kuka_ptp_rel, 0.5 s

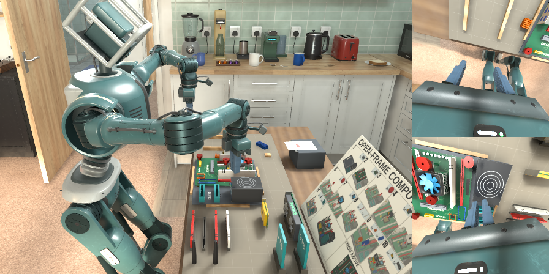R joints 103 33 -103 101 -80 81 43, 455 -118 122, 1 1 -100, 39 -92 -1, 10. L joints 127 76 -113 141 -75 92 63, 283 268 164, 0 0 -100, 0 -100 0, 62. Torso joints 395. Base. Camera 376 -1080 683, -2 91 -42, 100 2 0

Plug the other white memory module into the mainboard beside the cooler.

R: PTP_REL {A1 0.90, A2 18.57, A3 -1.47, A4 7.19, A5 -2.33, A6 2.25, A7 -49.49}
R: GRIP(20.3)
L: PTP_REL {A1 0.11, A2 -0.05, A3 0.08, A4 0.00, A5 0.16, A6 0.08, A7 0.05}
